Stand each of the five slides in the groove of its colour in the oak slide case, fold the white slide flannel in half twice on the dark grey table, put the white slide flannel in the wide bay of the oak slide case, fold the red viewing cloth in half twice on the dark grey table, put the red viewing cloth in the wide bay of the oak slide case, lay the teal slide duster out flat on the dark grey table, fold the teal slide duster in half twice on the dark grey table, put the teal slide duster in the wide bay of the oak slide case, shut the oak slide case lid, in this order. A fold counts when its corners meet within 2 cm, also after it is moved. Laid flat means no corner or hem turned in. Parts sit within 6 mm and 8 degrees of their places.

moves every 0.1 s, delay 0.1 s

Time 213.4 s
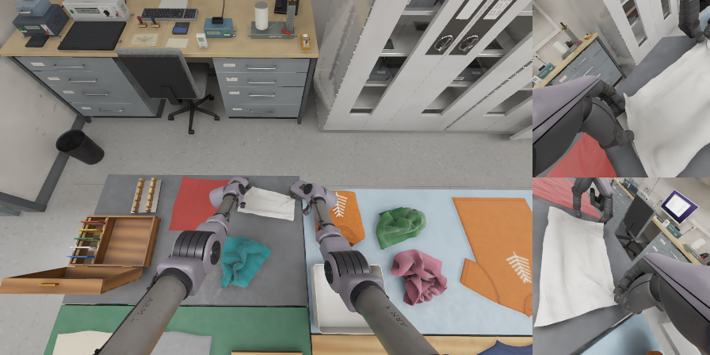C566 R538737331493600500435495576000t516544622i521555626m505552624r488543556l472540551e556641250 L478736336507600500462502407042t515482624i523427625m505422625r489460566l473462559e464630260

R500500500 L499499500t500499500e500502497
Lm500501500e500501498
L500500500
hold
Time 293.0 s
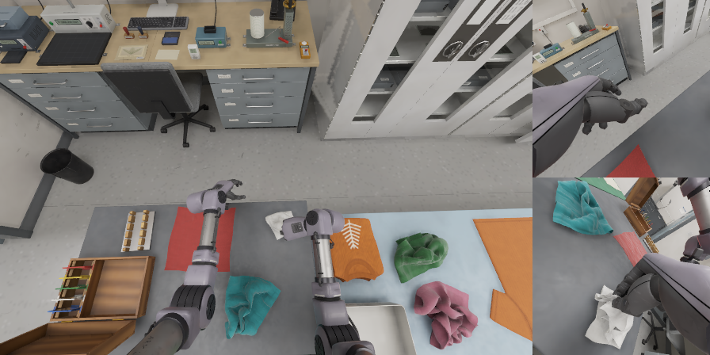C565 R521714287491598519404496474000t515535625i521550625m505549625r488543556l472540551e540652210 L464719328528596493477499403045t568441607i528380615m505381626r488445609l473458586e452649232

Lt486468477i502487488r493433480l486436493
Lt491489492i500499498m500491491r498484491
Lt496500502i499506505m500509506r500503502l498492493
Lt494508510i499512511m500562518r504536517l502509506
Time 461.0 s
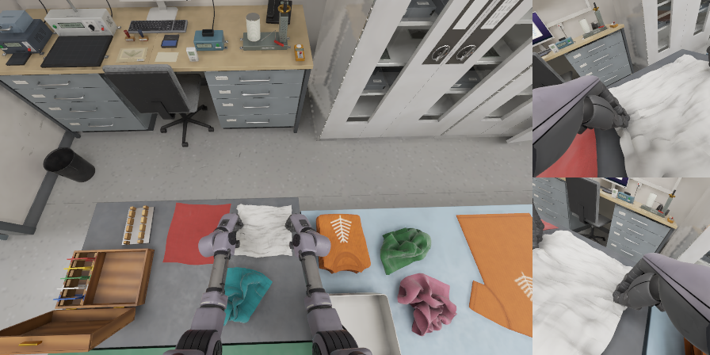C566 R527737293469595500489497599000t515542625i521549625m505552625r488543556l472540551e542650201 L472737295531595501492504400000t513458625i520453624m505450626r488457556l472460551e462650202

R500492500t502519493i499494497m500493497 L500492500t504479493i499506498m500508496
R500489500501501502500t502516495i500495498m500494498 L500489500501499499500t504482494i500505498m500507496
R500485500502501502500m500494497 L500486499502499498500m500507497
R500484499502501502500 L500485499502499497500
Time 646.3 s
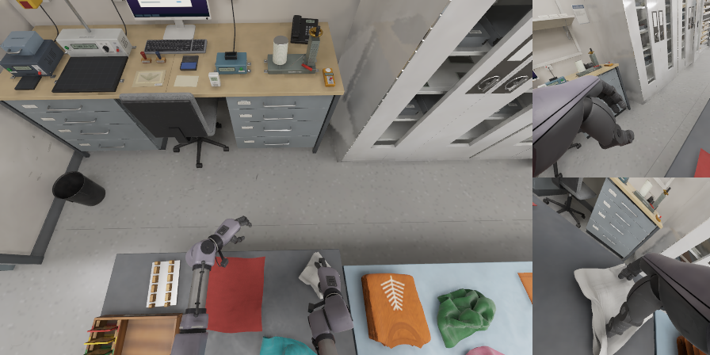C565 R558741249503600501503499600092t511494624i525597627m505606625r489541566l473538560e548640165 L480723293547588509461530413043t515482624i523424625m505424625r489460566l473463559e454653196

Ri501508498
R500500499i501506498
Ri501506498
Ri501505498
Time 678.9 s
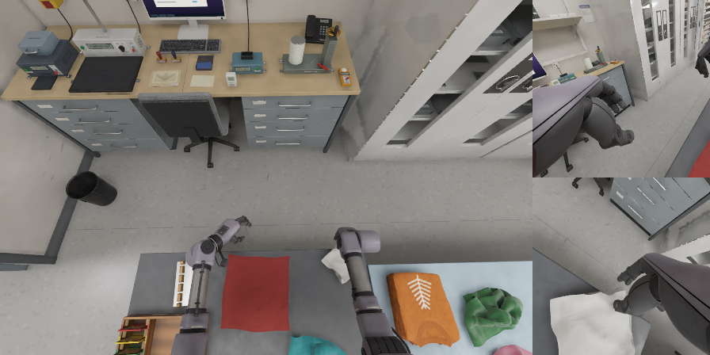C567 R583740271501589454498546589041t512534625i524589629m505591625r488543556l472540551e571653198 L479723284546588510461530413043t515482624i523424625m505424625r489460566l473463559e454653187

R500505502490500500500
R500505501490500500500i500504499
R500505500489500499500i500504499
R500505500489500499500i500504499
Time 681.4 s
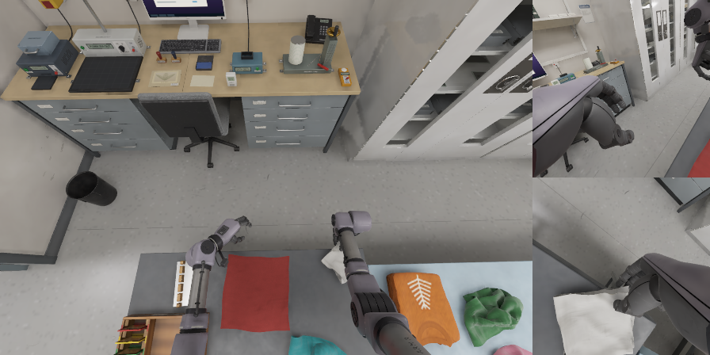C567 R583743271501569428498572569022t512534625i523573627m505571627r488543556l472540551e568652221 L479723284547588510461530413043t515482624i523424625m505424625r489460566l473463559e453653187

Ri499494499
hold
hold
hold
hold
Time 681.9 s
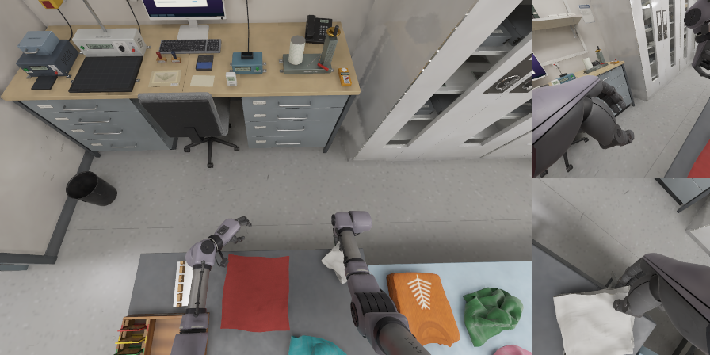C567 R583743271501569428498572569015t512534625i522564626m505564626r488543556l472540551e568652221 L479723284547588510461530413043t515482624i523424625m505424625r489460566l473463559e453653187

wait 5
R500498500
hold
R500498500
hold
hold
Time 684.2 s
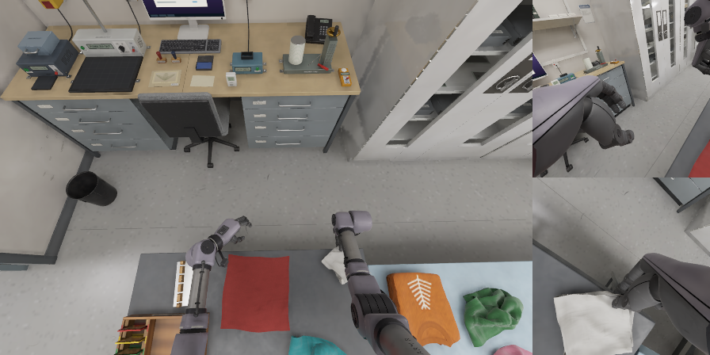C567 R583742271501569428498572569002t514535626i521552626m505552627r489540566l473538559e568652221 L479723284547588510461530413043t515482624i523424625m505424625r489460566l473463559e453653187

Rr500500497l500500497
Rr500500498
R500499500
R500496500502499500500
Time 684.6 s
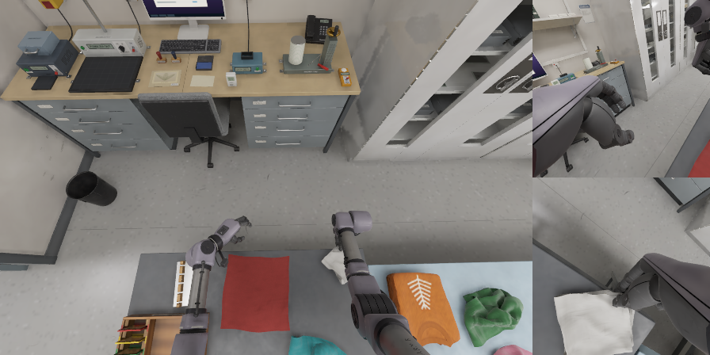C567 R583742271501569428498572569001t514538626i521554627m505553627r489540563l473538556e568652221 L479723284547588510461530413043t515482624i523424625m505424625r489460566l473463559e453653187

R500492499504499500500r500500499
R500488498505499500500t502517495i499491497
R500487498506499501500t502518495i499490497m500493496r500501499l500501499
R500486497507498501500t502519494m500492496r500501499
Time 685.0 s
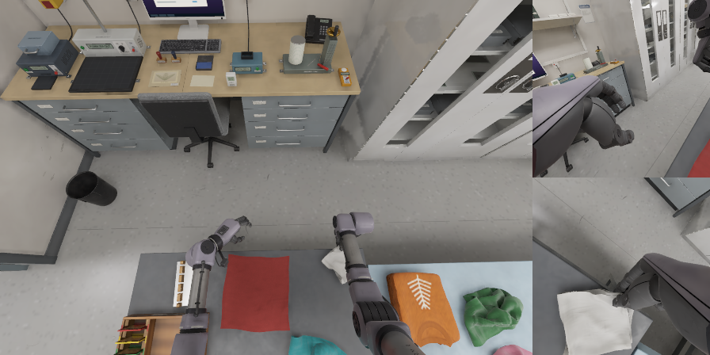C567 R583739270502573432497568573001t514538626i521554627m505553627r489540562l473538556e569653215 L479723284547588510461530413043t515482624i523424625m505424625r489460566l473463559e453653187

R501485494507498501500t502520494i499489496r500501498l500501498
R500485491507498501500t503522493i499489496m500491495
R500484490508498501500t503523492i499489496m500490495r500500498
R500484489508498501500t503525492i499489496l500500499
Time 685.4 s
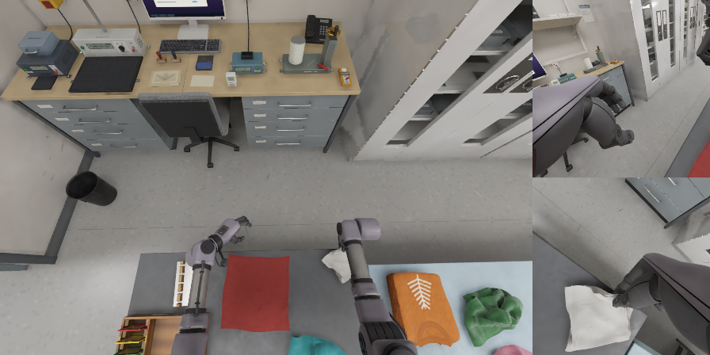C567 R583733269503580440494560580000t514537626i521552626m505553627r488542560l473539554e571653204 L479723284547588510461530413043t515482624i523424625m505424625r489460566l473463559e453653187

R501483489508498501500t503526491i499488495m500489494
R501483489508498501500t503527490r500501499l500500499
R500483489509498501500t504528490i499487495m500488494r500501498l500501499
R500483489509498501500t504529489i499486495m500488493l500501499
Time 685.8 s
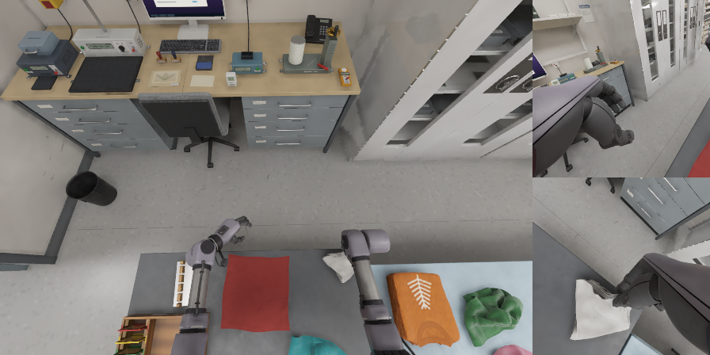C567 R584726264504587450491550586000t514538626i521552626m505553627r488542558l473539553e575652190 L479723284547588510461530413043t515482624i523424625m505424625r489460566l473463559e453653187

R500483488509498502500t504530489m500487493l500501499
R500483488508498502500l500500499
R501484488508498501500r500501499
R500486488508498501500l500500499
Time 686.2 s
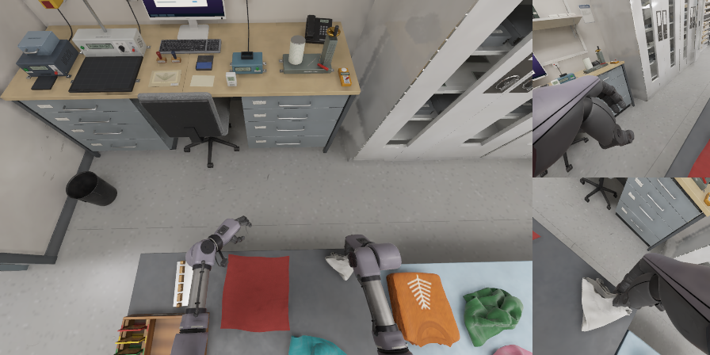C567 R583719260504593463487537592000t514538626i521553626m505552626r488542557l472540552e580647177 L479723284547588510461530413043t515482624i523424625m505424625r489460566l473463559e453653187

R500487487508498501500
R500488488508498501500
R500488488508498501500
R500491488507498501500
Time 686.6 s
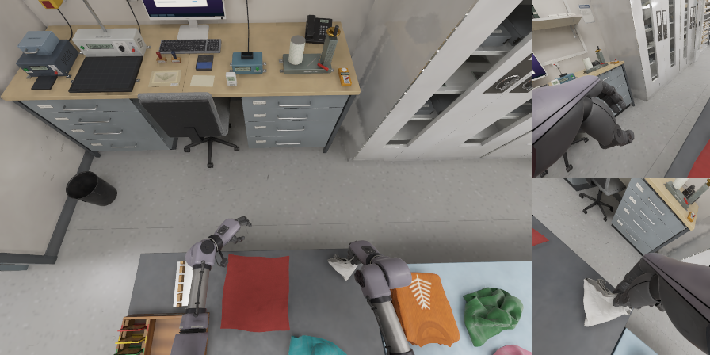C567 R583713255504597475484526595000t514538626i521553626m505553627r488543556l472540551e585641166 L479723284547588510461530413043t515482624i523424625m505424625r489460566l473463559e453653187

R500492489506498501500
R500493489505499501500
R499494491504499501500
R499497494503499500500
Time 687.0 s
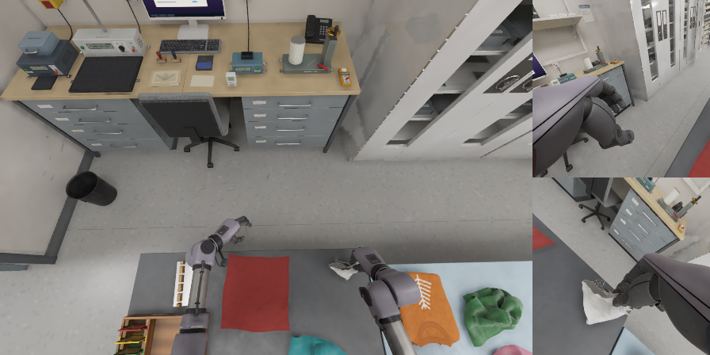C567 R583709251503599484481516597000t514538626i521553626m505553627r488543556l472540551e589635158 L479723284547588510461530413043t515482624i523424625m505424625r489460566l473463559e453653187

hold
hold
hold
hold
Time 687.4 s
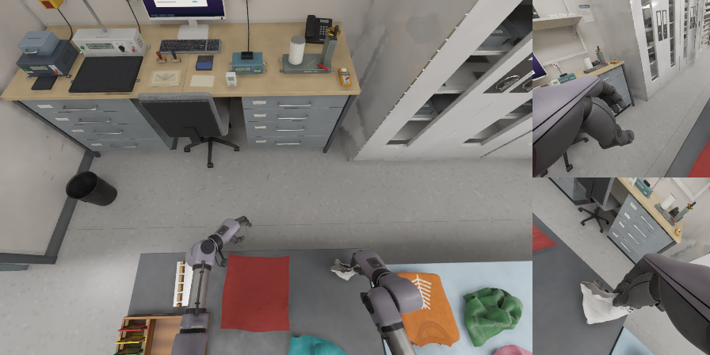C567 R583708249503599487480514597000t514538626i521553626m505553627r488543556l472540551e589633155 L479723284547588510461530413043t515482624i523424625m505424625r489460566l473463559e453653187

hold
hold
R500498500 L500498500
R500493500e501492500 L500493500e500493500
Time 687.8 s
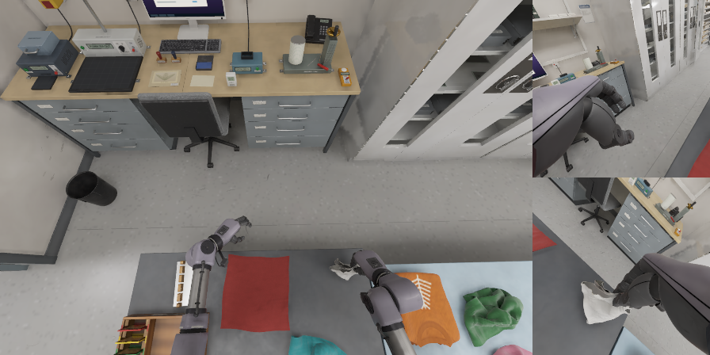C567 R583708249503599486480514597000t514538626i521553626m505553627r488543556l472540551e589633155 L479723284547588510461530413043t515482624i523424625m505424625r489460566l473463559e453653187

R500485500e501484500 L500485500e500484501
R500478500e501478500 L500478500e500479500
R500473500e504476499 L500473500e501478498
R500475500e504477499 L500475500e501479498
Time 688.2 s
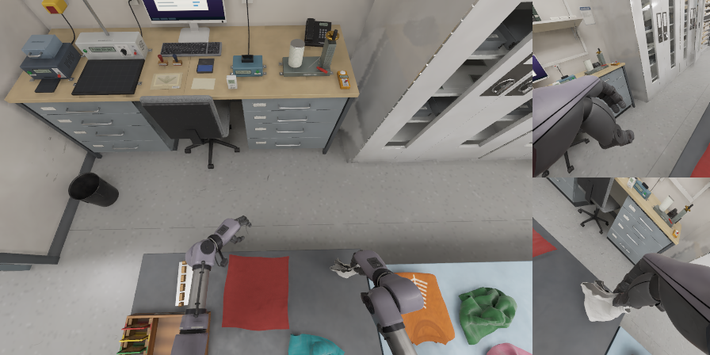C566 R584706251503599486481514597000t514538626i521553626m505553627r488543556l472540551e590632157 L479720286547588510461530413043t515482624i523424625m505424625r489460566l473463559e454653189

R500480500e501480500 L500480500e500480500
R500481500e500480500 L500481500e500480501
R500481500e500480500 L500481500e500480501
R500480500e500480500 L500481500e500480500
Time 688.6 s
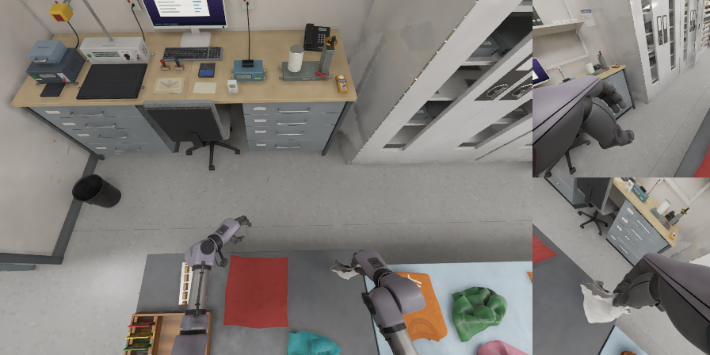C566 R581704252503599486480514597000t514538626i521553626m505553627r488543556l472540551e588630158 L476718287546588510461530413043t515482624i523424625m505424625r489460566l473463559e451651189

R500485500e498482501 L500485500e499481502
R500491500e497487501 L500491500e499485503
hold
hold
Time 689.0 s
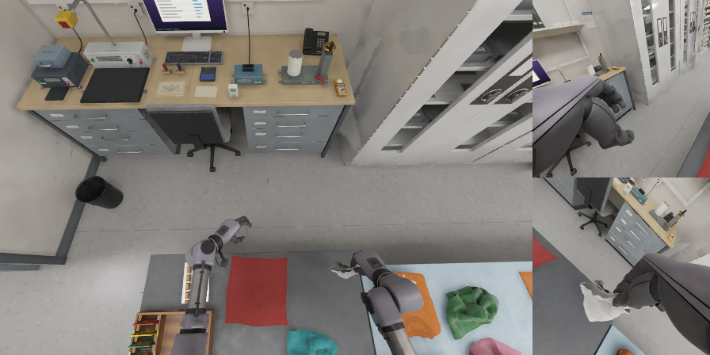C566 R583707251503599486480514597000t514538626i521553626m505553627r488543556l472540551e590631158 L479721286547588510461530413043t515482624i523424625m505424625r489460566l473463559e453652189

hold
hold
hold
hold
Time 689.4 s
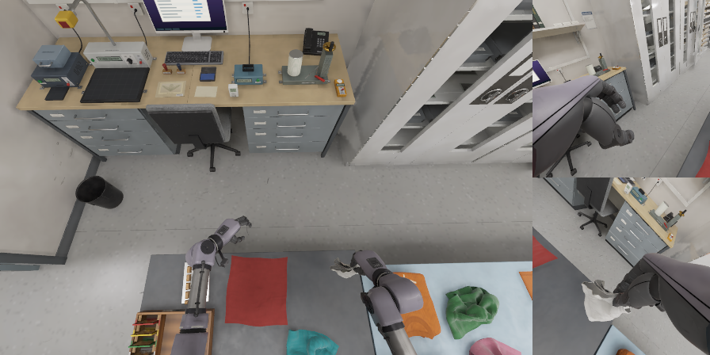C566 R583707251503599486480514597000t514538626i521553626m505553627r488543556l472540551e590632158 L479722286546588510461530413043t515482624i523424625m505424625r489460566l473463559e453652189

hold
hold
hold
hold
hold
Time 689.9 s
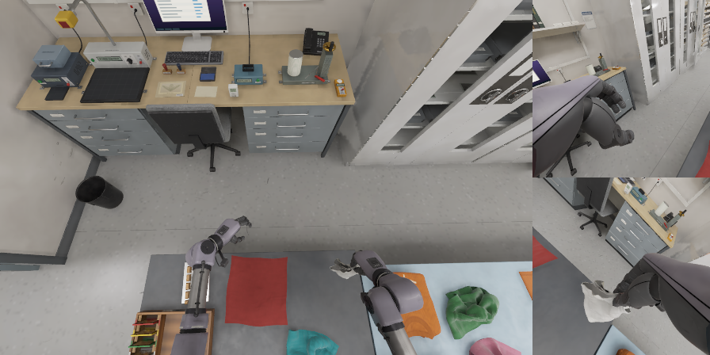C566 R583707251503599486480514597000t514538626i521553626m505553627r488543556l472540551e590632158 L479722286547588510461530413043t515482624i523424625m505424625r489460566l473463559e453652189

hold
R497500495500494501500
R495500490500488501500
R494500487501486501500
R494500487501486502500
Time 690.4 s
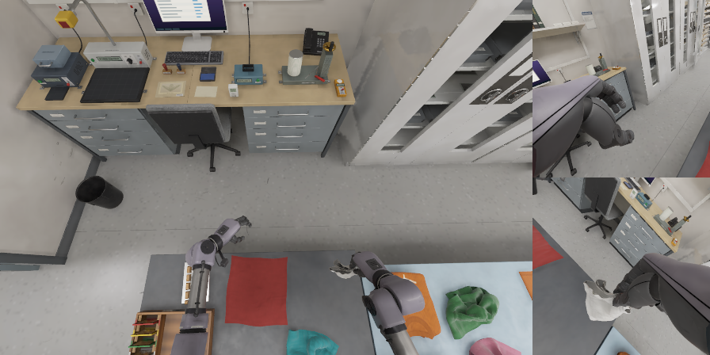C566 R582707249504599487472514595000t514538626i521553626m505553627r488543556l472540551e592630157 L479722286547588510461530413043t515482624i523424625m505424625r489460566l473463559e453652189

R494499487500485502500
R494499488500485501500
R494500488500486501500
R494500487500486502500
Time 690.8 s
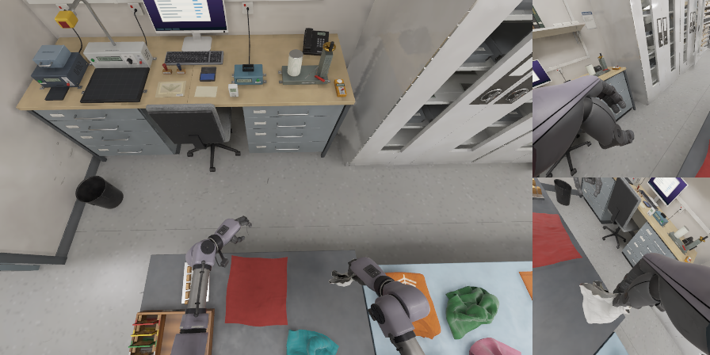C566 R580707244504599489452512587000t514538626i521553626m505552626r488543556l472540551e596626155 L479722286547588510461530413043t515482624i523424625m505424625r489460566l473463559e453652189

R495500488501485502500
R494500488501485501500
R493500487500486501500
R494499488500486502500
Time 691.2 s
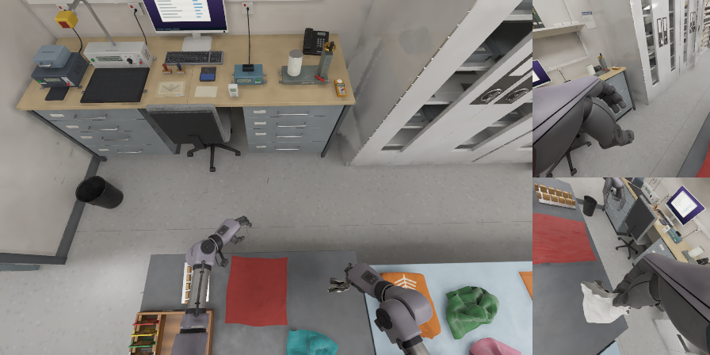C566 R577707239505599491434510574000t514538626i521553626m505552626r488543556l472540551e600622154 L479722286547588510461530413043t515482624i523424625m505424625r489460566l473463559e453652189

R495499488500486502500
R495500488500486501500
R494500487500486501500
R494500488500486501500
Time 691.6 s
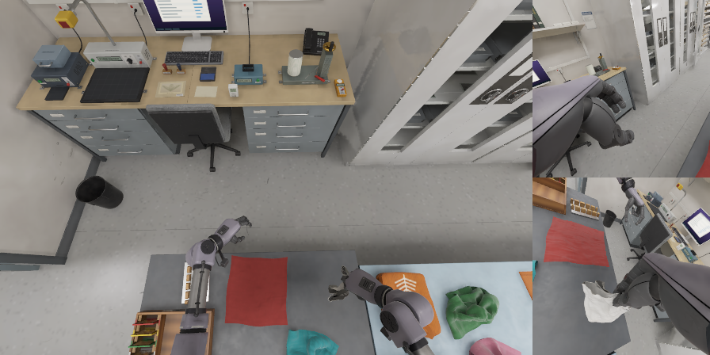C566 R575707233505600492419509558000t514538626i521553626m505552626r488543556l472540551e604619154 L479722286547588510461530413043t515482624i523424625m505424625r489460566l473463559e453652189

R494500488501485502500
R494500488501485502500
R495499488500486501500
R494499488500486501500
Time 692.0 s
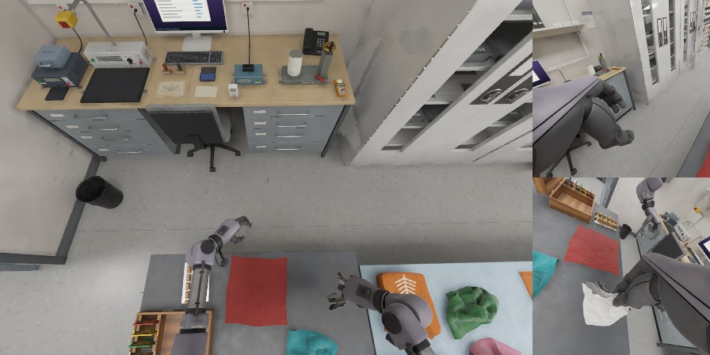C566 R572707228505600494408507540000t514538626i521553626m505552626r488543556l472540551e605618154 L479722286547588510461530413043t515482624i523424625m505424625r489460566l473463559e453652189

R493500487500485501500
R494500487500486501500
R494500488500486501500
R495500488500486502500
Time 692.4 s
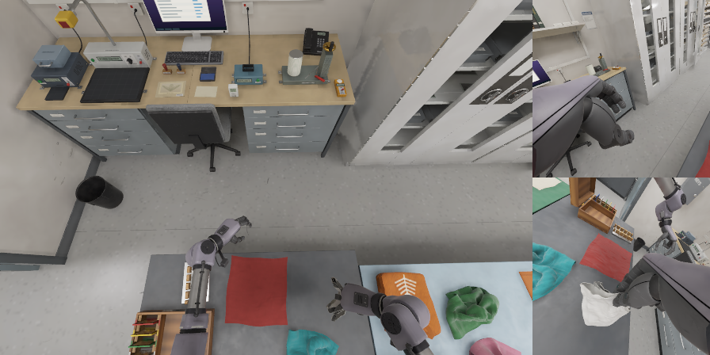C566 R569707223505600496402505519000t514538626i521553626m505552626r488543556l472540551e604619153 L479722286547588510461530413043t515482624i523424625m505424625r489460566l473463559e453652189

R494500488500485502500
R495500488500485501500
R494500488500486501500
R494500488500486501500
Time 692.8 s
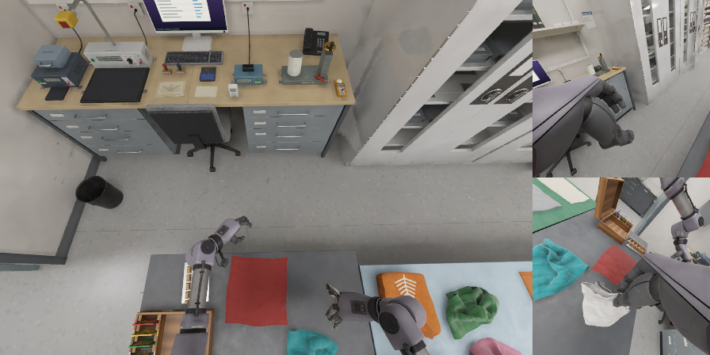C566 R567707217503600497400503497000t513538626i521553626m505552626r488543556l472540551e601620153 L479721286547588510461530413043t515482624i523424625m505424625r489460566l473463559e453652189

R494500488500486501500
R494500488500486501500
R495499488500486501500
R495499488500486501500
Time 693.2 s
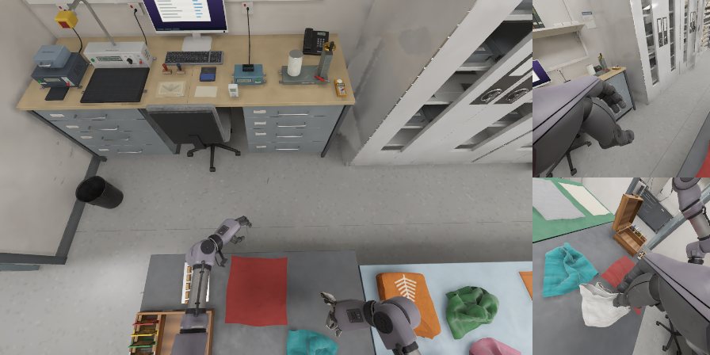C566 R564707212502600498403502476000t513538626i521552626m505552626r488543556l472540551e594623151 L479721286546588510461530413043t515482624i523424625m505424625r489460566l473463559e453652189

R494500488500485501500
R494500488500485501500
R494500488500486501500
R495500489501487501500
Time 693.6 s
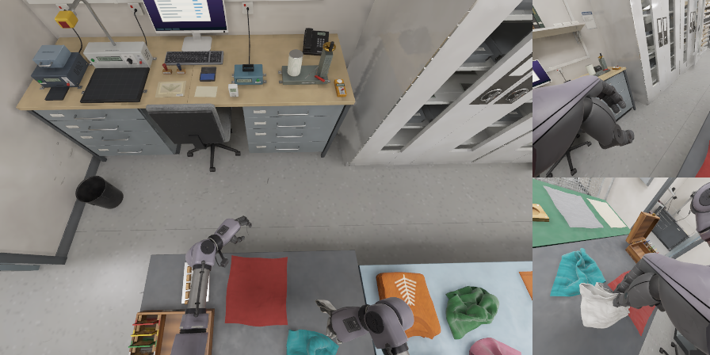C566 R562707207501600499411500455000t513538626i521552626m505552626r488543556l472540551e585626149 L479721286546588510461530413043t515482624i523424625m505424625r489460566l473463559e453652189

R497500493500492501500
R499500497
hold
hold
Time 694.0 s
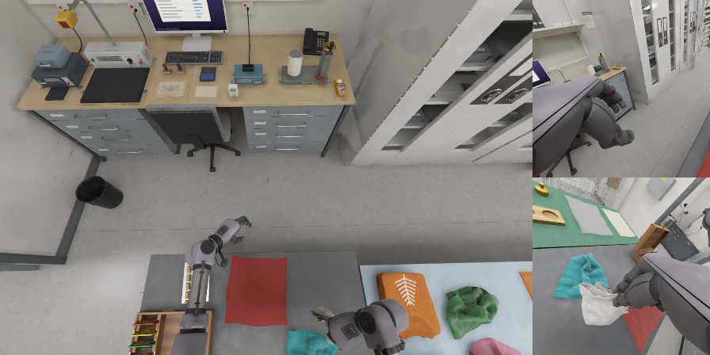C566 R560707204499600500417499444000t513538626i521552626m505552626r488543556l472540551e579627147 L479721286547588510461530413043t515482624i523424625m505424625r489460566l473463559e453652189

hold
hold
hold
B500501500
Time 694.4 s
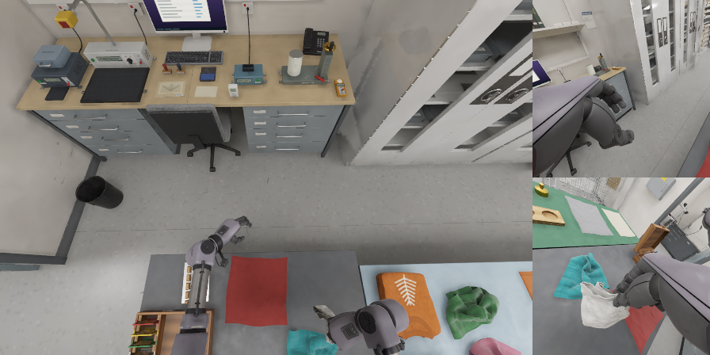C566 R560707204499600500417499445000t513538626i521552626m505552626r488543556l472540551e579627147 L479721286547588510461530413043t515482624i523424625m505424625r489460566l473463559e453652189

B499506501
B498513501
B498521502
B497529502
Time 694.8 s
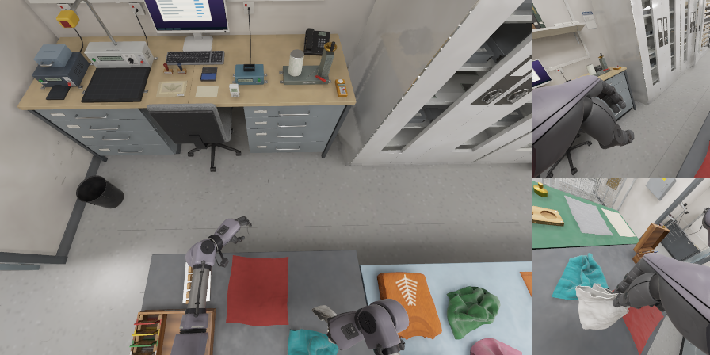C566 R558709205499600500417499445000t513538626i521552626m505552626r488543556l472540551e577630149 L477724288547588510461530413043t515482624i523424625m505424625r489460566l473463559e451654191

B496535503
B494542504
B494547504
B494552505
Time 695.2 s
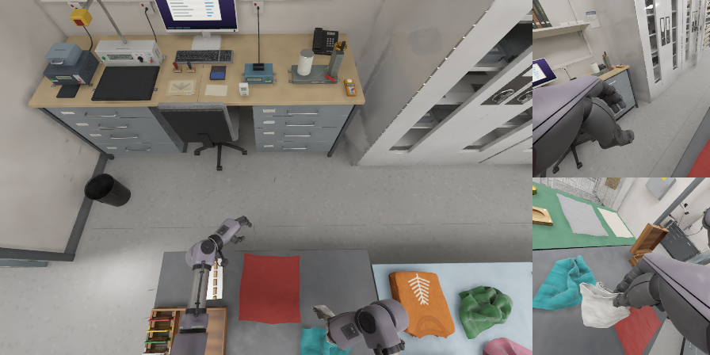C566 R557704200499600500417499445000t513538626i521552626m505552626r488543556l472540551e576625144 L476719282546588510461530413043t515482624i523424625m505424625r489460566l473463559e450649185

B493558505
B492562505
B492565506
B491568506
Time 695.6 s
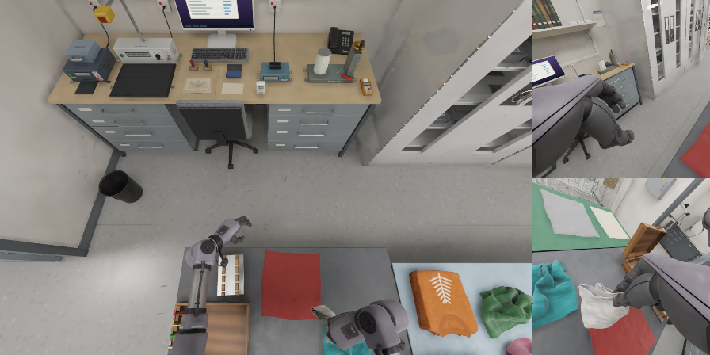C566 R558708207499600499417499444000t513538626i521552626m505552626r488543556l472540551e578629151 L476723288546588510462530412043t515482624i523424625m505424625r489460566l473463559e451653191

B491570506
B491571506
B491571507
B491573507
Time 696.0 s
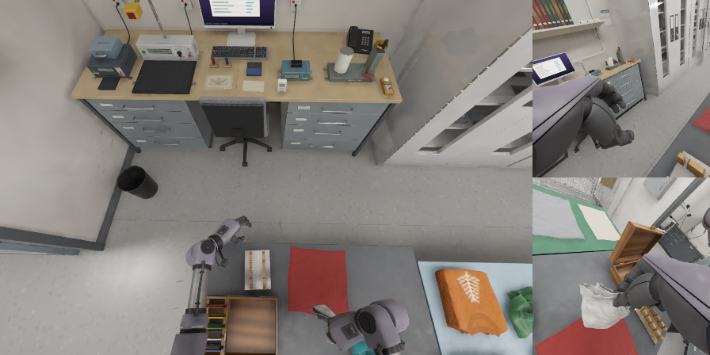C566 R555707206499600500417499444000t513538626i521552626m505552626r488543556l472540551e574628150 L473722288546588510461530413043t515482624i523424625m505424625r489460566l473463559e448652191

B491571506
B492568506
B492564506
B492562506
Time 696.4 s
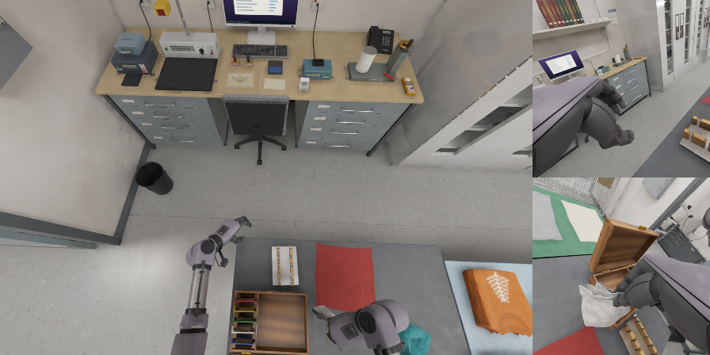C565 R558705207499600499417499444000t513538626i521552626m505552626r488543556l472540551e578626151 L476720288546588510462530412043t515482624i523424625m505424625r489460566l473463559e452651191

B493559505
B494553504
B494547504
B495542504
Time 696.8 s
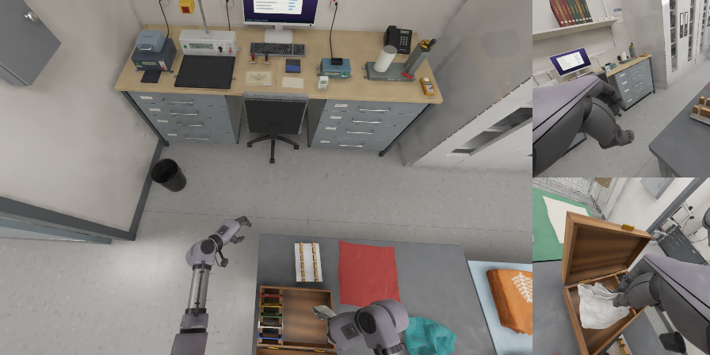C566 R559707204499600500417499445000t513538626i521552626m505552626r488543556l472540551e578627148 L477721287546588510461530413043t515482624i523424625m505424625r489460566l473463559e452652190

B495536504
B496528503
B498521502
B499515501
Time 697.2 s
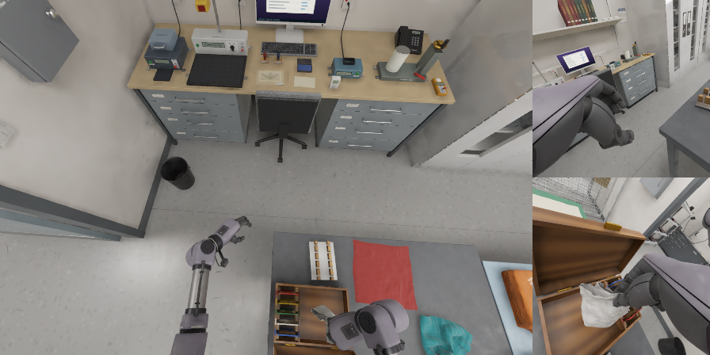C565 R557707210499600500417499445000t513538626i521552626m505552626r488543556l472540551e576628153 L475722292547588510461530413043t515482624i523424625m505424625r489460566l473463559e450652195

B499507500
hold
hold
hold
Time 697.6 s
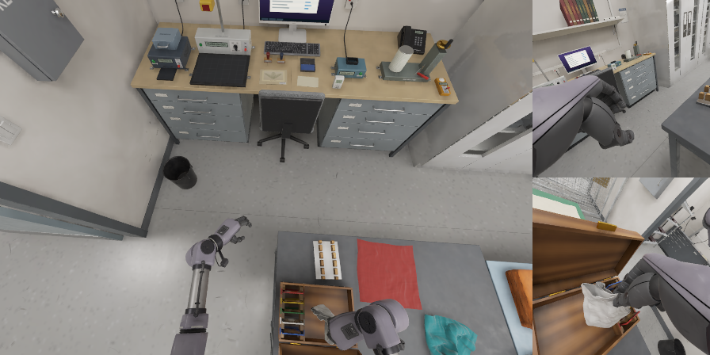C566 R557707206499600499417499444000t513538626i521552626m505552626r488543556l472540551e576628150 L476722288547588510462530413043t515482624i523424625m505424625r489460566l473463559e451652192

hold
hold
hold
hold
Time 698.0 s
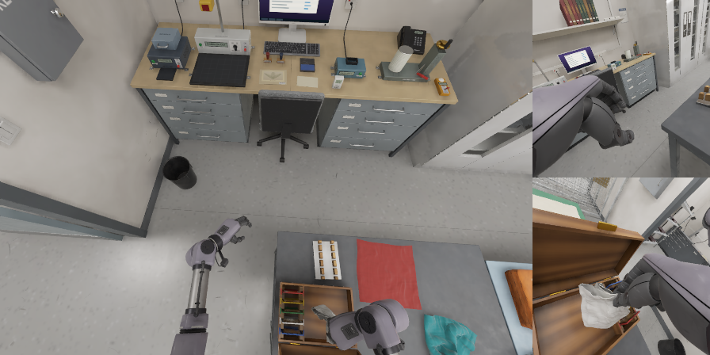C566 R557707206499600500417499444000t513538626i521552626m505552626r488543556l472540551e576628150 L476722289547588510462530413043t515482624i523424625m505424625r489460566l473463559e451652192

hold
hold
hold
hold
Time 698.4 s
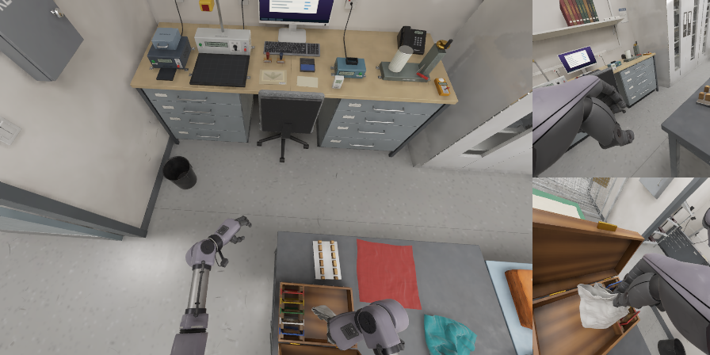C566 R557707206499600500417499444000t513538626i521552626m505552626r488543556l472540551e576628150 L476722289547588510462530413043t515482624i523424625m505424625r489460566l473463559e451652192

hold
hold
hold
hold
